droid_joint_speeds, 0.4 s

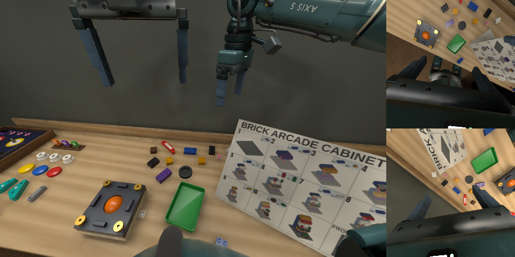R joints 127 33 -104 83 -61 101 7, 475 -173 1197, 0 -1 -100, -67 74 -1, 100. L joints 146 16 -104 85 143 -100 66, 351 35 1293, 0 0 -100, 0 -100 0, 110. Torso joints 409. Base. Camera 116 -12 1352, 80 -11 -59, -14 -99 0

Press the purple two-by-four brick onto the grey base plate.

[-0.25, -0.30, -0.07, 0.21, -0.10, -0.43, 0.40, 0.19, 0.00, 0.00, 0.00, 0.00, 0.00, 0.00, 0.00, 0.00, 0.001, 0.000, 0.000, 0.000]
